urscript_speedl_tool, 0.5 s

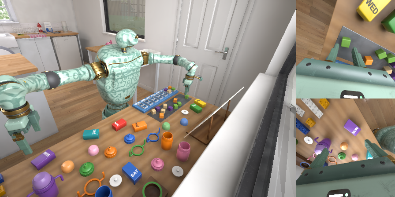R -424 428 389, 1 100 0, -35 0 94, 110. L 338 551 1041, -1 100 0, -49 0 -87, 40. Base. Camera 1411, 2 51 86, 100 -4 0

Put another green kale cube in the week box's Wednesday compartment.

speedl(in_tool([0.000, 0.000, 0.000, 0.00, 0.00, 0.00]), a=5) # right
rq_move(0) # right
speedl(in_tool([0.011, -0.004, 0.010, 0.00, 0.00, -0.03]), a=5) # left
rq_move(162) # left
set_base([0.000, 0.000, 0.000])
